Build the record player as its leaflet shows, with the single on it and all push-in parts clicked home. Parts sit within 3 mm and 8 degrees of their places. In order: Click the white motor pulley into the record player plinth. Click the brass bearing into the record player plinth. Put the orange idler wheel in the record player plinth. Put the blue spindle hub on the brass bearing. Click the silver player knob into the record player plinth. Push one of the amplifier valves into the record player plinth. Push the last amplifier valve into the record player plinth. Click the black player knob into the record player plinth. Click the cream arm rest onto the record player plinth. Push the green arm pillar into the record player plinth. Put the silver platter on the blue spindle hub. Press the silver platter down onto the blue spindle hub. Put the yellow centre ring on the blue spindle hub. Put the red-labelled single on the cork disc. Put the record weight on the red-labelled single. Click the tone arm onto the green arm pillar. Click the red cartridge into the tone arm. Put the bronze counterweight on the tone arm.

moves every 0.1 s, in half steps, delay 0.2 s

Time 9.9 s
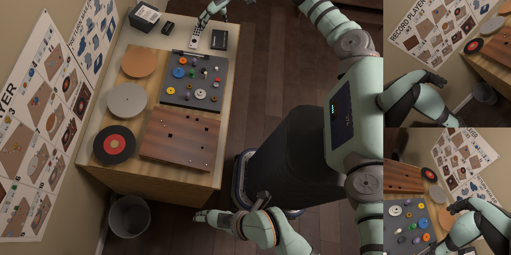C567 R530692437501600500407501464080t513490603i520589604m506590605e615678464 L525694263500600500599500484081t513510603i518411604m503410605e602649208

R502530499e498528507 L502532499e498528504
R502536499e498530507 L503536500500500497500e498530504
R502540499e498534507 L503538500e498530504
R503534500e498532507 L502536499500500500500e501528504
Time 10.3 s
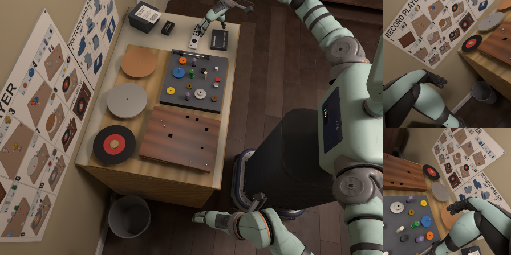C567 R530700437501600500407501464080t513490603i520589604m506590605e615684466 L525703263501600500599499484081t513510603i518411604m503410605e603655209

R503532500e498530507 L502534499e502526506
R503538500e498532507 L504536499e503524508
R503536500e498532507 L504536499e503522510
R503536500e498530507 L502536499e504520512
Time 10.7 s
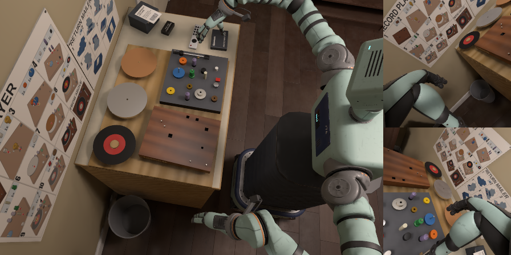C567 R530709437501600500407501464080t513490603i520589604m506590605e616691468 L525711263501600500599499484081t513510603i518411604m503410605e603661210

R502538499e500530507 L502540499e503520515
R504536499e500530507 L504538499e506516518
R504530499e501528504 L504530499e510512520
R504522499e499522506 L504520499e512512523
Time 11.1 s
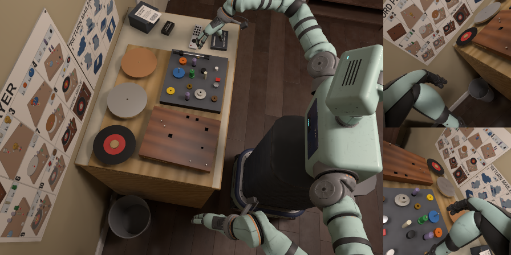C567 R530718437501600500407501464080t513490603i520589604m506590605e616698469 L525721263501600500599499484081t513510603i518411604m503410605e605664213

R504510499 L504512499500500503500e510506520
R504500499500500503500 L504502499e507496512
hold
R504500499500500500500
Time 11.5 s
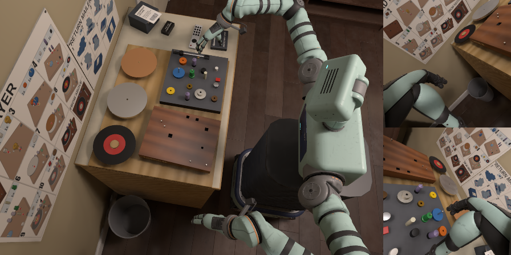C567 R530724437501600500407501464080t513490603i520589604m506590605e617702470 L525726263500600500599499484081t513510603i518411604m503410605e608666218

R502500499
hold
R503500500t500502501i500495501m500498500
R517500500t500507501i500490501m500492500
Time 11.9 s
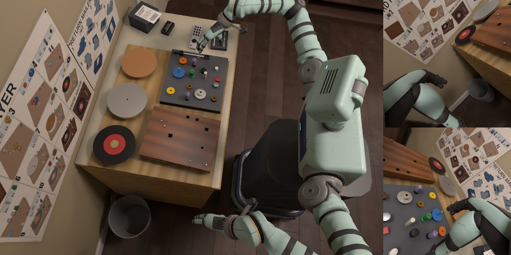C567 R531723437500600500407500464080t513490603i520589604m506590605e617702471 L526726263500600500599500484081t513510603i518411604m503410605e609665219

R534500500t500512501i500486501m500488500
R546508498t500512501i500488500m500488500
R548518497i500489500m500488500 L503498498
R536534496t500506499i500489500m500488500e548434485
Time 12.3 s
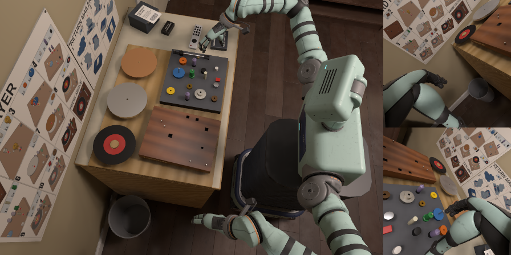C567 R534723437500600500407500464074t513495604i520579606m505583605e622699471 L525726263500600500599500484081t513510603i518411604m503410605e609665219

R523548498t500503498i500489500m500488500e529442481
R513556501t500507499i500488500m500488500e510478493
R506560501t500510500i500494500m500489500e496516505
R503560500t500511500i500495500m500495500
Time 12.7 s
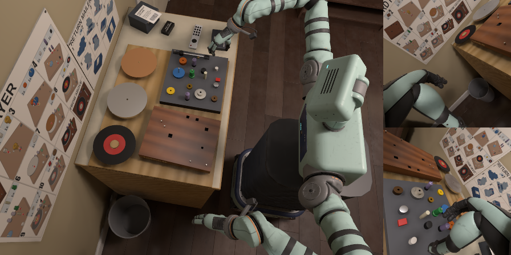C567 R541731436500600500407500464049t513505605i520565606m505568605e632685468 L525726263500600500599500484081t513510603i518411604m503410605e609665218

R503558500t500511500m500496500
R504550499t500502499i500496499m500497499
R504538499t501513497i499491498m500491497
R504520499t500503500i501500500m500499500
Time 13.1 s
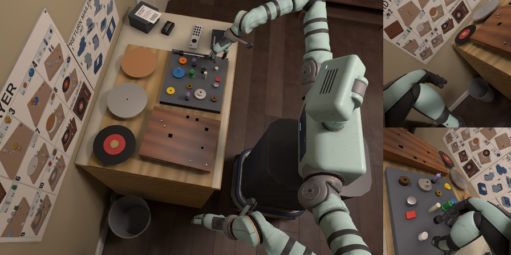C567 R542745437500600500407500464029t513516605i520558606m505559605e632690469 L525726263500600500599500484081t513510603i518411604m503410605e608665218

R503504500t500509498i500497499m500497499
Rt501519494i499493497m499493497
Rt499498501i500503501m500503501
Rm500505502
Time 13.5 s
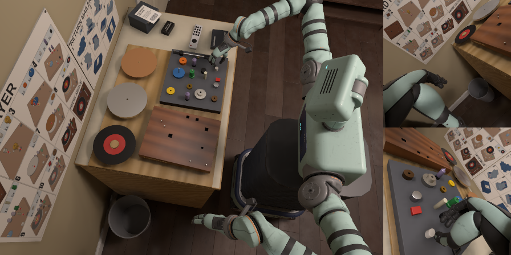C567 R542750437500600500407500464018t513524604i520554605m505554604e631693470 L525726263500600500599500484081t513510603i518411604m503410605e609665218

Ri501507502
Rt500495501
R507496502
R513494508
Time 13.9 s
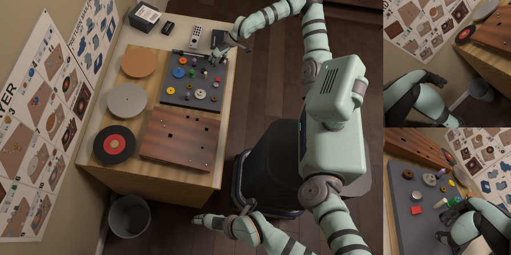C567 R542750437500600500407500464019t512524604i520556605m505556605e631693470 L525726263500600500599500484081t513510603i518411604m503410605e608665218

R523494518
R531496525
R531498525
R527496523
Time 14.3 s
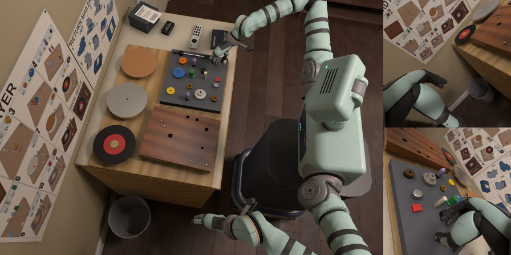C567 R544750439500600500407500464021t513522604i520556605m505557605e633685467 L525726263500600500599500484081t513510603i518411604m503410605e608665218

R516496515
R508498507
hold
hold
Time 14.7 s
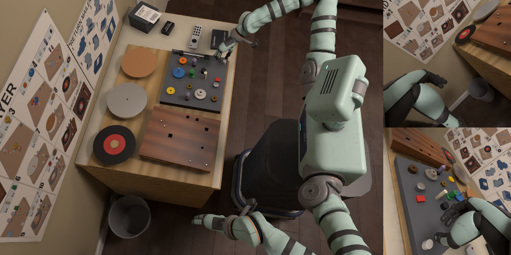C567 R549750443500600500407500464021t513522604i520556605m505557605e635674462 L525726263500600500599500484081t513510603i518411604m503410605e608665218

R514504509
R525514517
R519524513
R510530507
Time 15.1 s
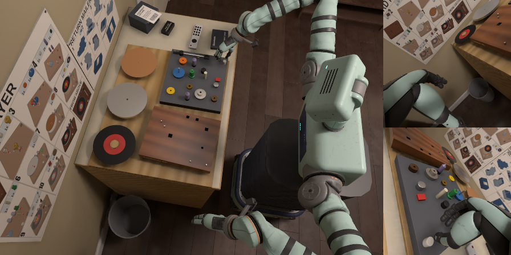C567 R550750444500600500407500464021t513522604i520556605m505557605e636673462 L525726263500600500599500484081t513510603i518411604m503410605e608665218

R505532504
R504528502
R503516500
hold
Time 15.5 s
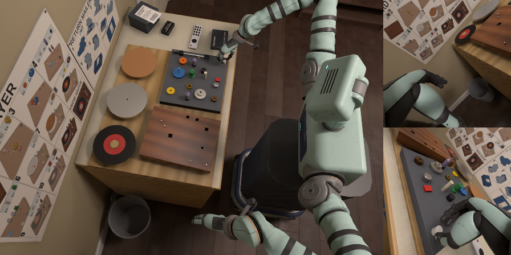C567 R552757446500600500407500464021t513522604i520556605m505557605e635676463 L525726263500600500599500484081t513510603i518411604m503410605e608665218

hold
R504496499
hold
Rt500502500i500497500m500497500
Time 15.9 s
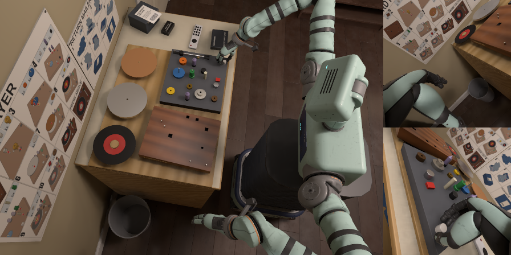C567 R552760447500600500407500464021t513522604i520556605m505557605e635677464 L525726263500600500599500484081t513510603i518411604m503410605e608665218

Rt500505500i500495500m500495500
Ri500495500m500495500
Rt500504500i500495500m500495500
Rt500504500i500495500m500495500
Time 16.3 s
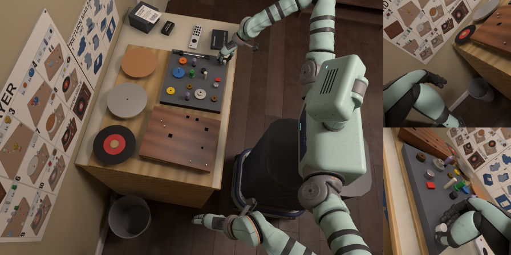C567 R552760446500600500407500464015t513525604i520553605m505553605e635677464 L525726263500600500599500484081t513510603i518411604m503410605e608665218

Rt500499500i500495500m500497500
Rt500501500i500499500m500499500
Rt501506498i499498499m500498498
Rt501509498m500497498
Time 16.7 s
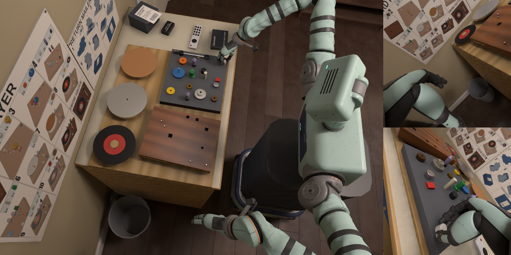C567 R552759446500600500407500464011t513526605i520549606m505550606e635677464 L525726263500600500599500484081t513510603i518411604m503410605e608665218

Ri499498499
Ri500496499m500496499
Re505512506
R502480499
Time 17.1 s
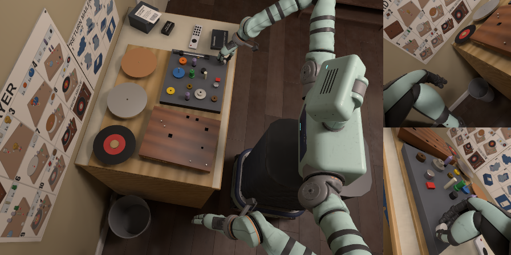C567 R552760446500600500407500464009t513527604i520549605m505550605e635677464 L525726263500600500599500484081t513510603i518411604m503410605e608665218

R502458499
R502442499
R499434496
R489438485500498500500
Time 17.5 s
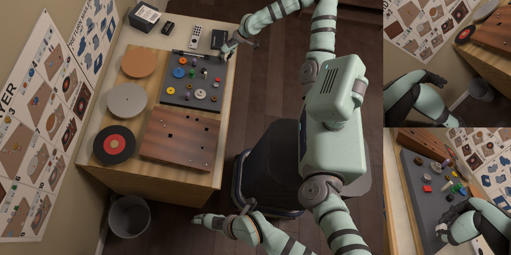C567 R552754446500600500407500464009t513527604i521548606m505550605e637676463 L525726263500600500599500484081t513510603i518411604m503410605e608665218

R478452474500494500500
R465474459500490500500
R455488446500490500500
R447494442498490501500e440658557
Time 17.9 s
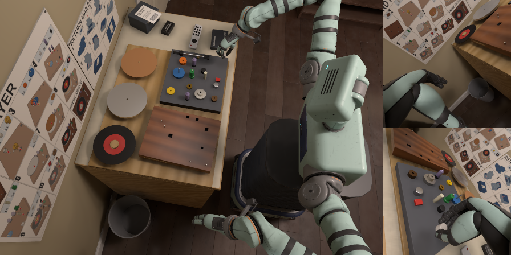C567 R548743442501600500408501461009t513527604i521548606m505550605e638673462 L525726263500600500599500484081t513510603i518411604m503410605e608665218

R438496436498490501500
R431498426500486503500
R431498419501484502500
R431496416500484500500
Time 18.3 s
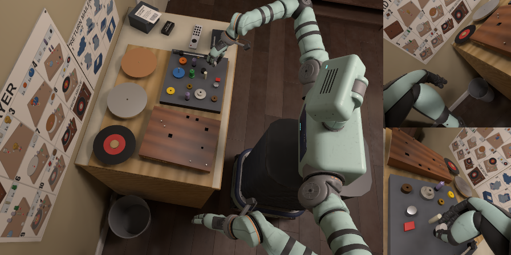C567 R536742429501600500411500454009t513527604i521548605m505550605e625701471 L525726263500600499599500484081t513510603i518411604m503410605e608665218

R431496416500486500500
R432498418501486502500
R435498421500484503500
R433498422498484501500
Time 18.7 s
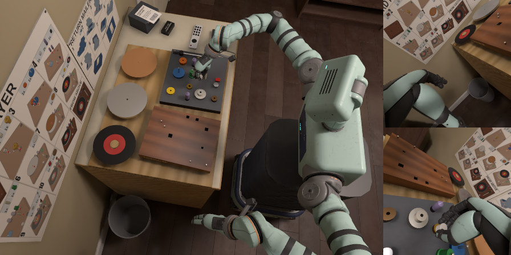C567 R520742410501600500417501444009t513527604i521548605m505550605e599715465 L525726263500600500599500484081t513510603i518411604m503410605e609665219

R432500424498486501500
R433500422500486503500
R433498422500486503500
R432498424498486501500
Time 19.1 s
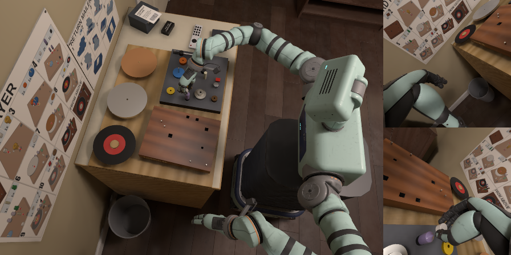C567 R504742393501600500424501435009t513527604i521548606m505550605e579719452 L525726263500600500599500484081t513510603i518411604m503410605e609665219

R433500425498486501500
R440500432500486503500
R450504445500490503500
R460518460498492501500
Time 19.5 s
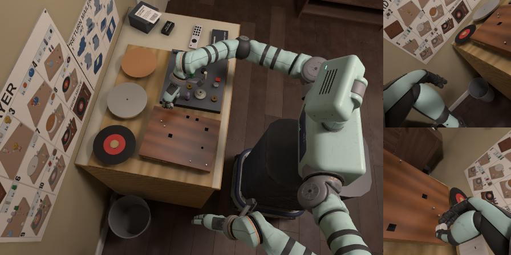C567 R489742375501600500432501427009t513527604i521548606m505550605e564719433 L525726263500600500599500484081t513510603i518411604m503410605e609665219

R470532470498494501500
R483540483
R495540496
R500526503
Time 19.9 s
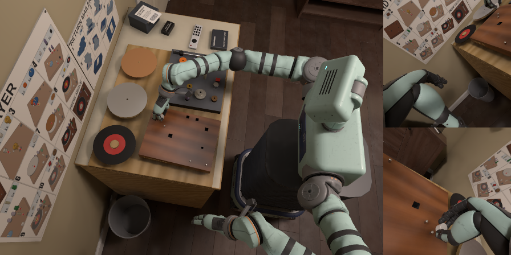C567 R481747366501600501437501423009t513527604i521548605m505550605e557718418 L525726262500600500599500484081t513510603i518411604m503410605e609665219

hold
R504500502500498500500
hold
hold
